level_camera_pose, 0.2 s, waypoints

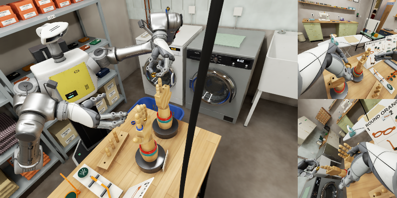R -179 404 461, 64 28 71, 64 32 -70, 104, tips 9 -10 133, 25 112 135, 7 113 135, -11 113 131. L -24 381 595, -48 76 -44, -69 -1 73, 9, tips 17 -33 122, 18 -68 124, 7 -48 73, -11 -45 65. Base. Camera 728, -8 65 76, 99 12 0
R455601365564528571564532430104t500500500i500500500m500500500r500500500 L494595399452576456431499573009t500500500i500500500m500500500r500500500 B500500500

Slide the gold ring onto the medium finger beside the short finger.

L498597398453576455431500572000t500495499i501505498m500500497r500500498
